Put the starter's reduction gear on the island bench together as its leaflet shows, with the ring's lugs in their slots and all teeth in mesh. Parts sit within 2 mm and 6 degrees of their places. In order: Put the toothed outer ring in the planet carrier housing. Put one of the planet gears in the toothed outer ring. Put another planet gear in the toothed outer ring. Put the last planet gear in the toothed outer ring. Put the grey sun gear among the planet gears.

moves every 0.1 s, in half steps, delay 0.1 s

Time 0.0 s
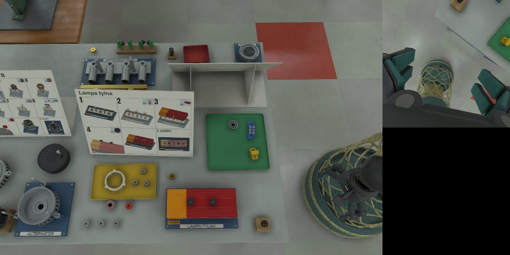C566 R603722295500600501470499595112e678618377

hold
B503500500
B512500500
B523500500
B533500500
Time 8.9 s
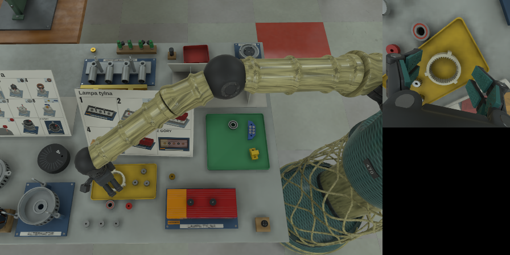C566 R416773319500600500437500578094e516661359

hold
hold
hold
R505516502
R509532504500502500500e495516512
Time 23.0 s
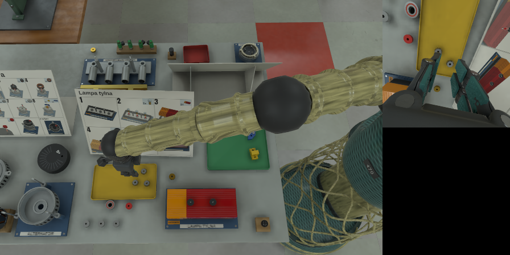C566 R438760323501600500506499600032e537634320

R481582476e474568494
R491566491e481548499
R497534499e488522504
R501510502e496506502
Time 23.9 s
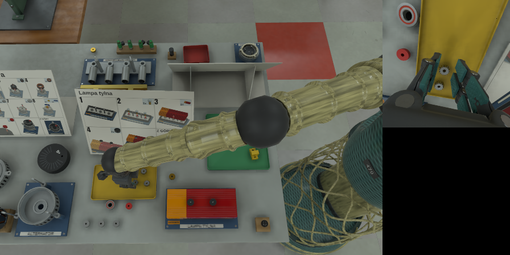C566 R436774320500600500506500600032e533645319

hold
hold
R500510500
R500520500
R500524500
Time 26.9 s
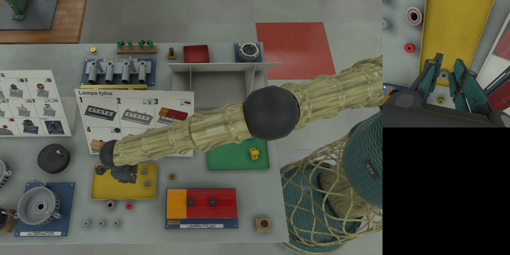C566 R438759323499600500505500600024e539630320

R543418563
R546420564
R546420566502502499500
R546418566
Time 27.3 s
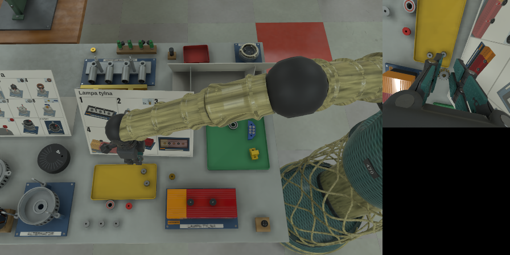C566 R447741337500600499505501600024e547612326

R546420564e543434525
R544420565e544436524
R545422567e544440527
R547422568e546440530
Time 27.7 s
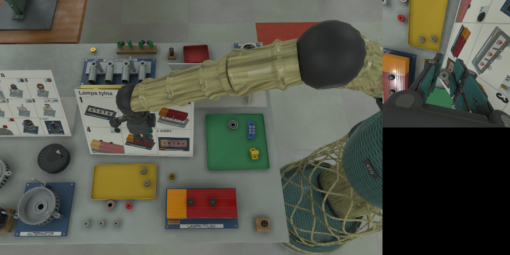C566 R458721353499600500506500600024e557597332

R552430572e546444532
R555438577e546448535
R558452580e543452538
R561462585502502499500e541456539
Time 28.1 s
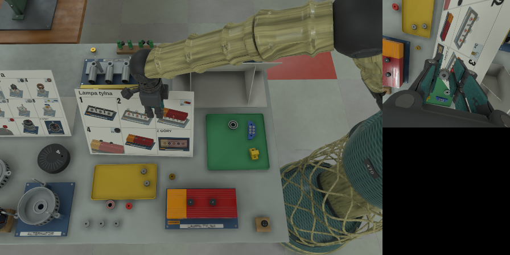C566 R468709367499600500506500600024e568585340

R565476588e536460542
R566486590e532466544
R568494589e529470546
R568498589e527472547
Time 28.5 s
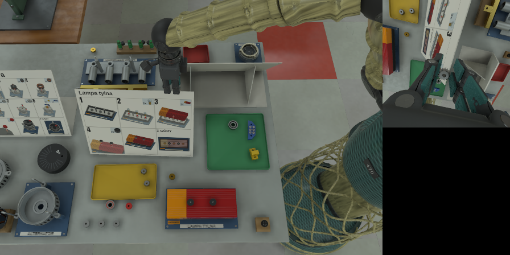C566 R482705386499600500507500600024e576577351

R568498589e526474549
R569500590e526476549
R570500589e526480549
R569500588e527480551
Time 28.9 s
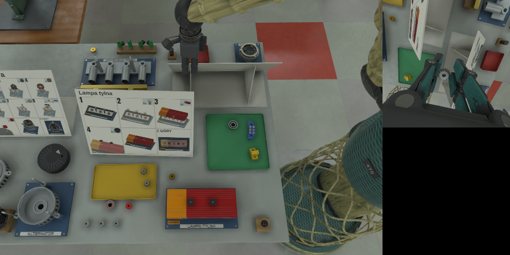C566 R497705405500600500507500600024e582571363

R567502587502502499500e526482552
R568506589e521486552
R567516587e518490554
R568526584e513496559
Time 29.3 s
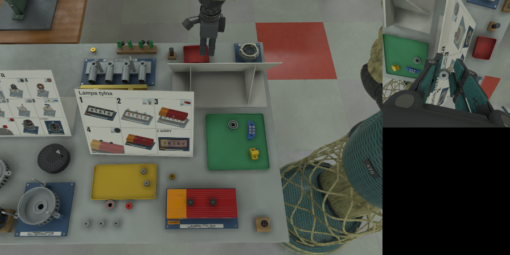C566 R512706425500600500508500600024e588567375

R564538582e504500563
R562548578e497506567
R558558571502502499500e489512569
R557568565e485518574
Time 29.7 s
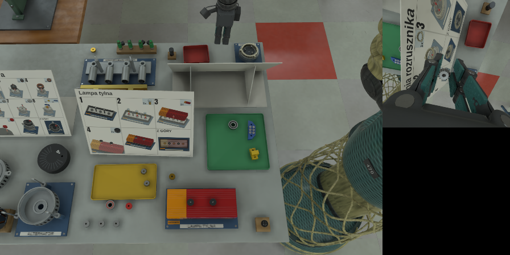C566 R528717444500600500508501600024e588568391

R554572562e481522576
R554576562e481528578
R554576562
R554576562
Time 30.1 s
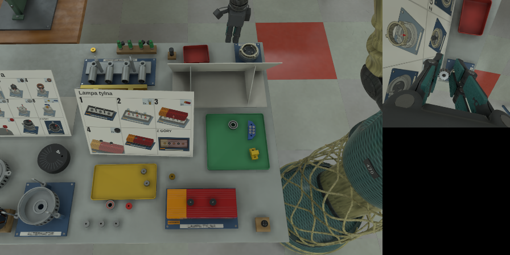C566 R538731456500600500508500600024e585574410

R553576560
R551578557502502499500
R546584552
R538586546
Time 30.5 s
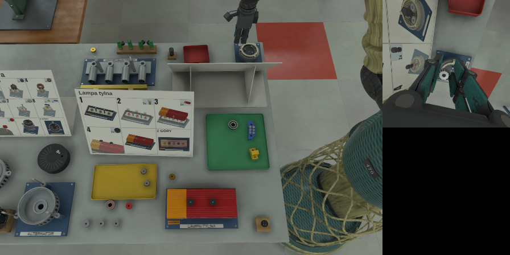C566 R549748469500600499509501600024e582584430

R521576527
R510560510
R504534503
R502514499
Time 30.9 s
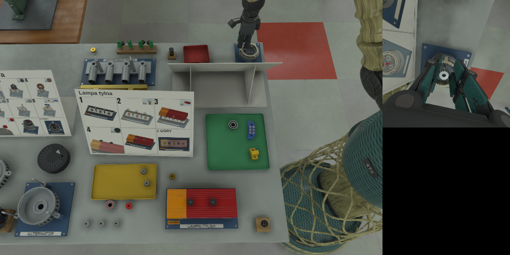C566 R553764474501600500509500600024e578593441

R503502496
hold
hold
hold
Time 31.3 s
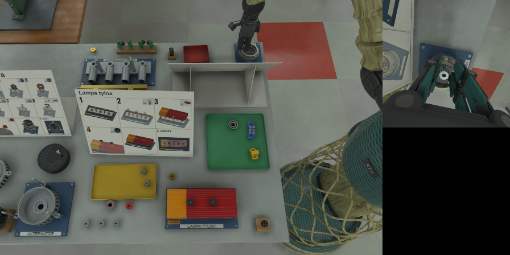C566 R554765474500600500509500600024e578593441

hold
hold
R499506498
R501512497500498500500
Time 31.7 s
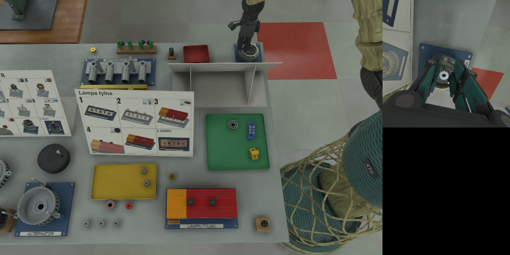C566 R553765474500600500509500600024e578594442

R502514499
R500514500
R500512500
R500510500
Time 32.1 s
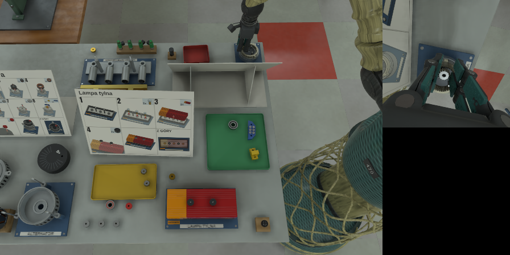C566 R553769474500600500508500600024e577597444

R500506500
hold
hold
hold
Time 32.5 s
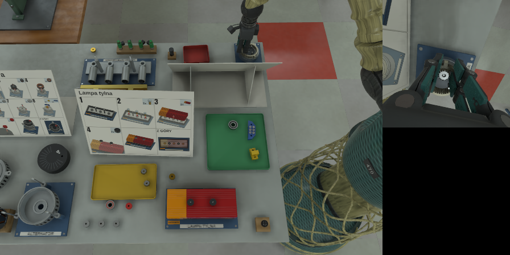C566 R553770474500600500508500600024e576597444

R500498500501500502515
R500498500501500502505
hold
hold
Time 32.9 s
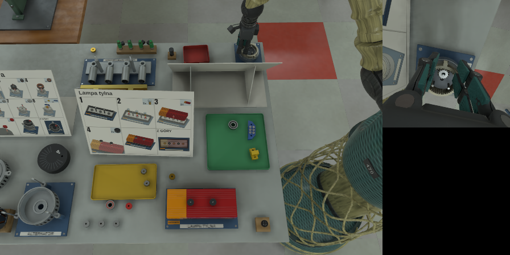C566 R553770474500600500508500600029e577597445

hold
hold
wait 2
R501466497
R500432496
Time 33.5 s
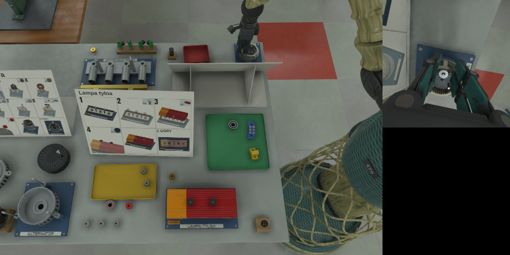C566 R553765475500600500508500600029e578595443

R492410484
R481402469500498500503
R468406453e511444410
R460416442499498498500e503454408
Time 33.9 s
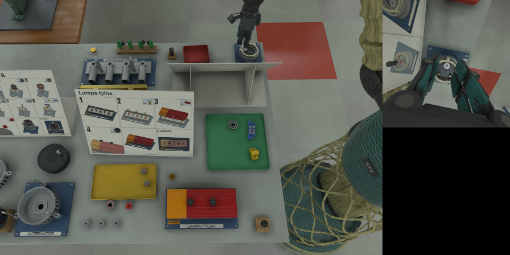C566 R549747469499600500507500600032e584581426

R453424437499498498500e504460414
R452426440500498500500e509462416
R451428442e512466416
R452428440497498499500e516470419
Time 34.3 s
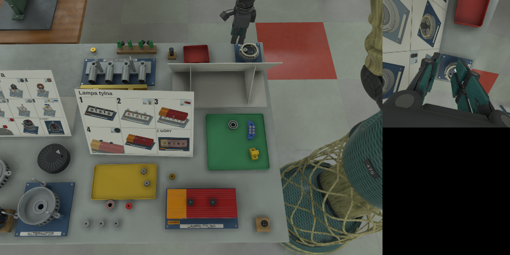C566 R538729454500600501506499600032e585572406

R452426435497496499500
R451428433
R450434432500498500500
R446442429500498500500
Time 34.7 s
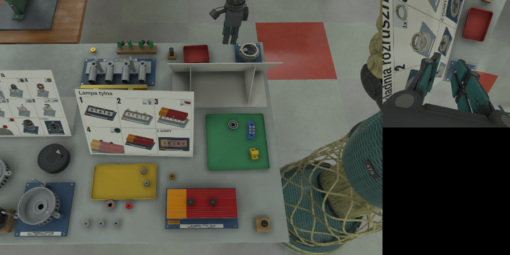C566 R528715441500600501504499600032e589567388

R442452422498496501500
R442464417
R440474417498498501500
R439484415e481510440
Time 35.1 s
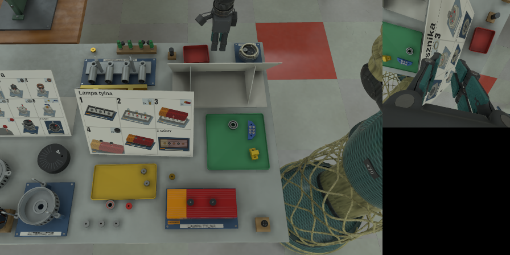C566 R515707424500600501502499600032e589567374

R439492410498498501500
R440498409
R440500412498498501500
R440502412
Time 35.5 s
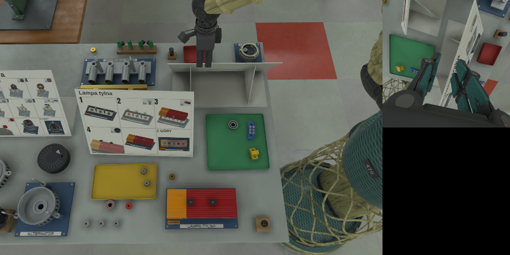C566 R502706404500600500501500600032e584570361

R437500411498498501500
R439500410e474524448
R441502411500498500500
R441506411
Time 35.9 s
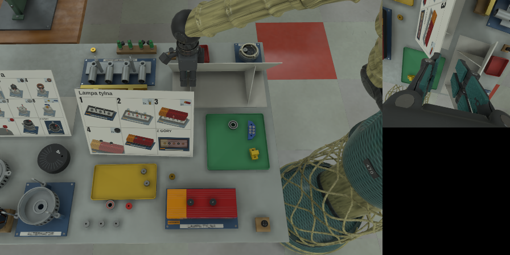C566 R489706385501600501500499600032e578576349

R440514412498498501500
R440524414
R445538418498498501500
R449550421499496503500e457544462
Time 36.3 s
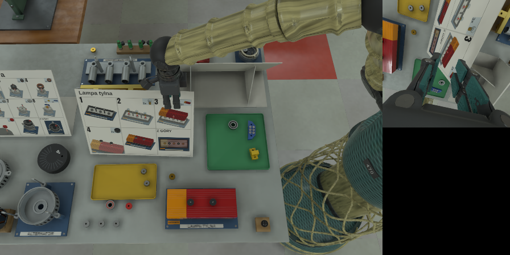C566 R475713364501600500498500600032e570583340

R453560425e454548461
R456566430e453550466
R458572434498498501500e453554471
R459576436
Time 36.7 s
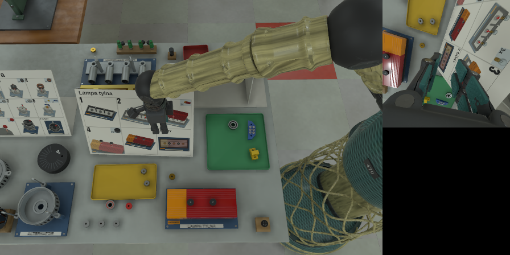C566 R465728348501600500496500600032e560595331

R459578436
R462576437499498503500
R462576437
R460576438500498500500
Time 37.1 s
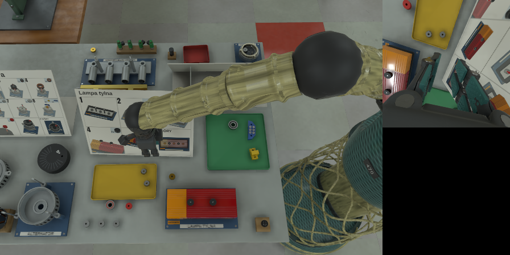C566 R458742336501600500495500600032e551608325

R460578438
R461580439499498503500e463576470
R467586447
R475588457
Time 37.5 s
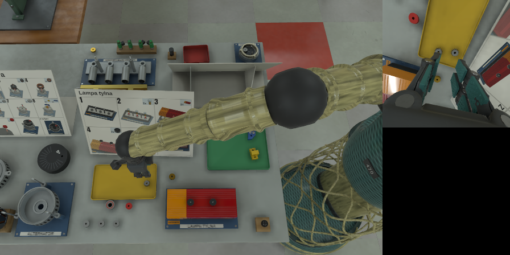C566 R450760322501600500494500600032e542625319

R481582474
R490566490
R498534501
R501510502
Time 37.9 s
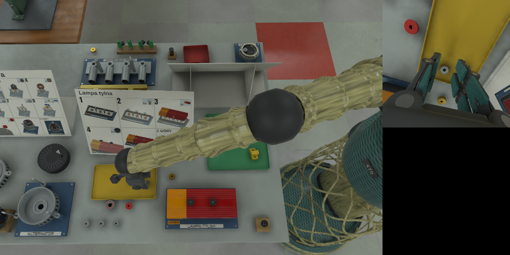C566 R447774319501600500494500600032e537636318

hold
hold
R500510500500498500500
R500520500
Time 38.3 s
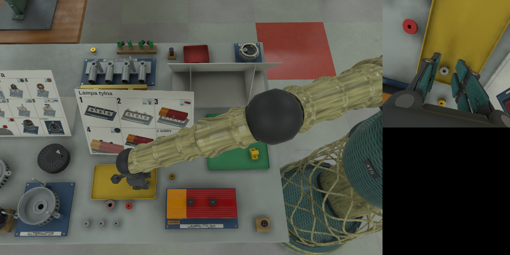C566 R447775318500600500493500600032e537637318

R500524500
R500520500
hold
R500502500
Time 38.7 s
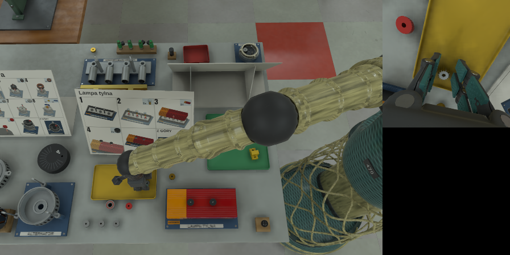C566 R447779319500600500493500600032e536639318

hold
hold
R500500500500500500488
hold
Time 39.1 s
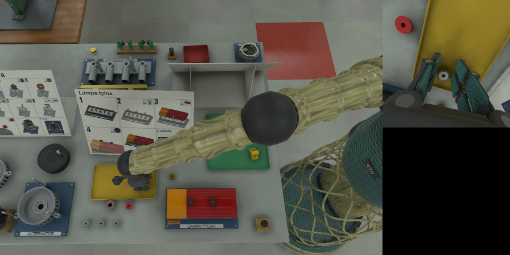C566 R447779319500600500493500600028e536639318

R502498499
hold
hold
R500500500500500500495
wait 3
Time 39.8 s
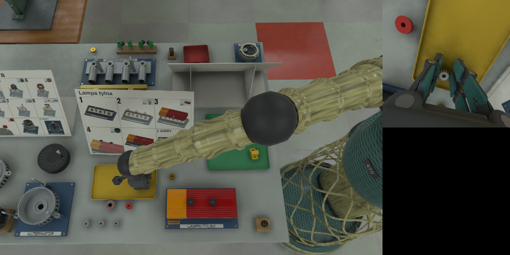C566 R447779319500600500493500600024e536639318

R500466500e512482493
R503434501
R509408509
R517400523500502500500
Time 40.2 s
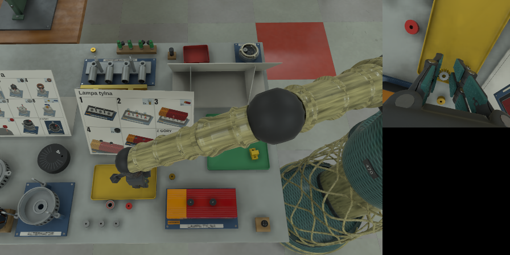C566 R448768319500600500493500600024e540631318

R526402540500504500500
R536414555501504497500
R542420562501504497500e540426520
R544420565501506497500e543428520
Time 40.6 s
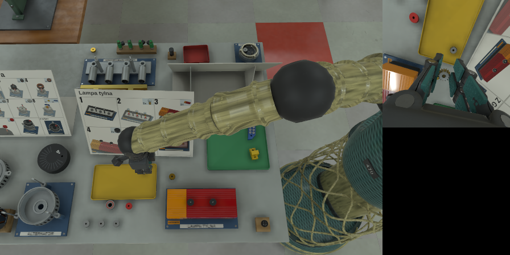C566 R455748330500600500496500600024e548613322

R546422564501506497500e543430525
R545422567502506499500e545432526
R545422567500506500500e546436527
R545422567499504498500
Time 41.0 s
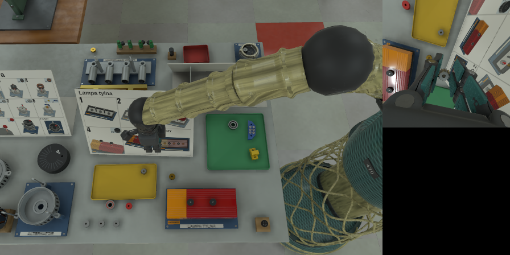C566 R464731344499600500500500600024e559598328

R545424567501504497500
R545426567502506499500
R548430569502506499500
R553436574501506497500e549452528
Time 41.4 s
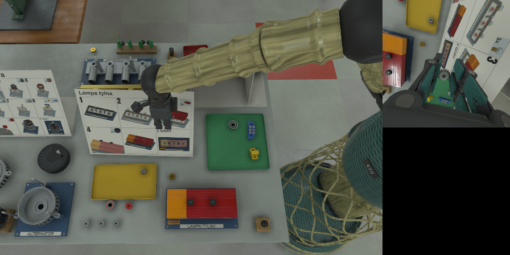C566 R474715359499600500504500600024e570585336

R558448578499506498500e546458530
R560460583
R562472587502504499500
R565482588502506499500
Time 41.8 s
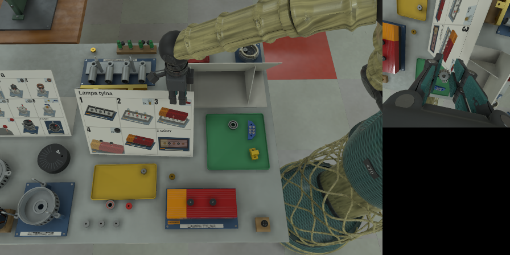C566 R489705379499600499508501600024e579576344

R566492590502506499500
R566498590502504499500
R568500589501504497500e522480541
R568500589502506499500
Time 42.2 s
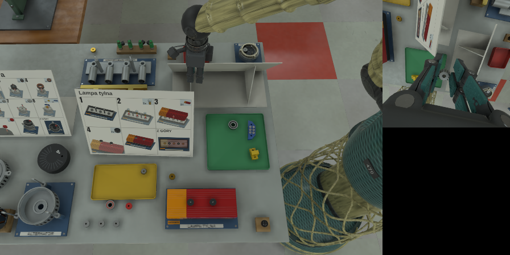C566 R501704396500600499511501599024e586570354

R568500589502506499500
R568500589502504499500
R567502591502504499500
R566506590502506499500
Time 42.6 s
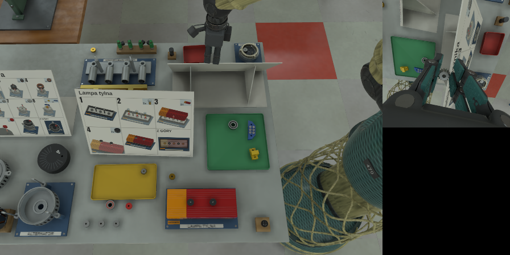C566 R516704415499600499515501599024e592566366

R567514587502506499500e512492548
R568522584502506499500e504498550
R564534582502506499500
R562548578502506499500
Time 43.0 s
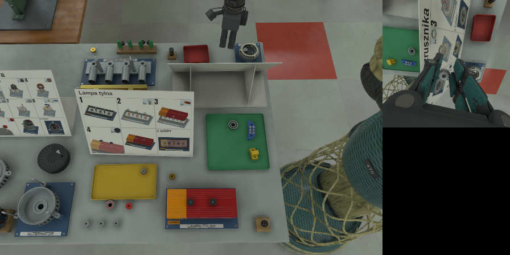C566 R530709434499600499519501598024e594564379

R557560574502506499500
R556570567502506499500
R554576562502506499500
R551578561502506499500
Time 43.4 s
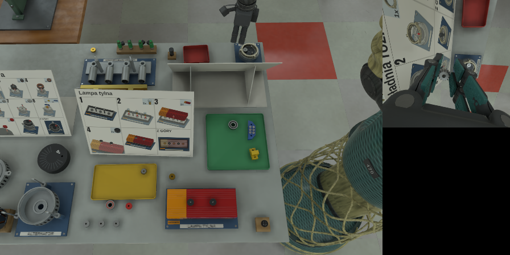C566 R542724449499600499523501597024e591568397

R550580560502506499500
R551580557502504499500
R551580557502506499500
R549582558502506499500
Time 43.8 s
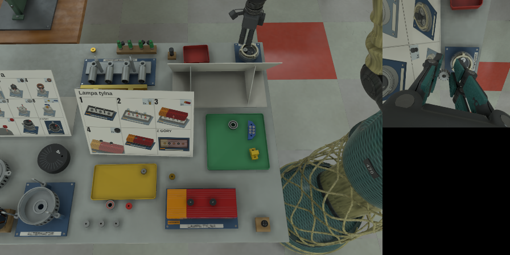C566 R553741461500600499527501596024e587576418

R543588552502504499500
R536590542502504499500
R523578526
R513562511
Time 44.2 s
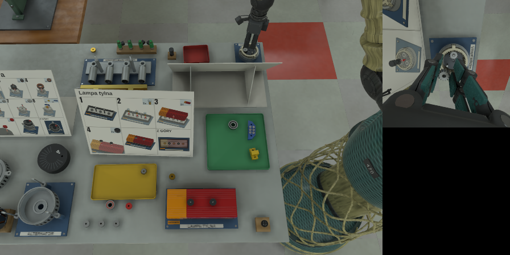C566 R560760470500600499530501595024e583588437

R505536502
R502514499503500501500
R501502497
hold
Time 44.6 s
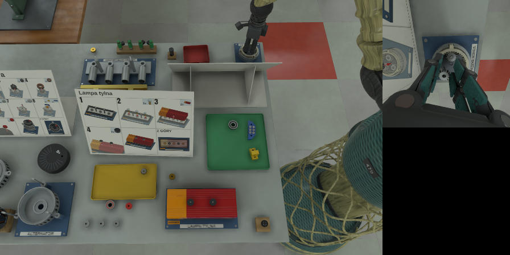C566 R561765471500600500530500595024e581591441

hold
hold
R500508500
R502514499500502500500
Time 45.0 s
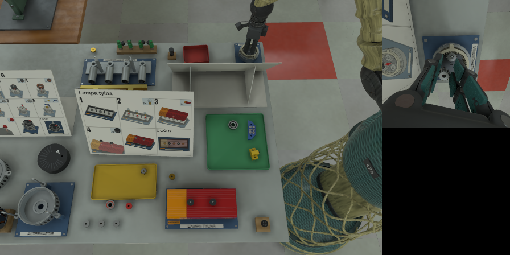C566 R561766471500600500530500595024e581592442

R500514500
R500512500
R499512498
R500512500
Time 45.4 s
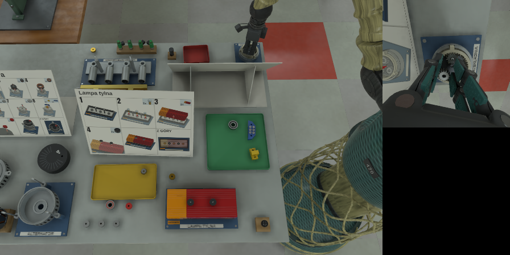C566 R561769471500600500531500595024e579595444

hold
R502500499
hold
hold
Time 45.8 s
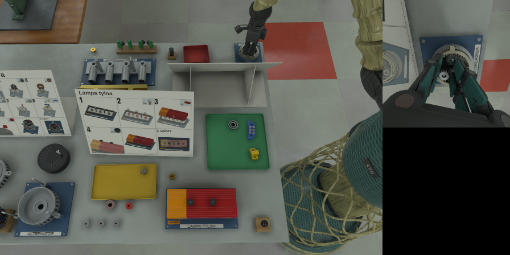C566 R561770471500600500531500595024e579595445

hold
R500500500500500500515
R500500500500500500505
hold
hold
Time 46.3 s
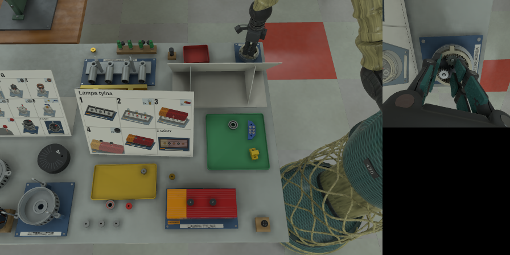C566 R561770471500600500531500595029e579595445

hold
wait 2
R501498497
hold
hold
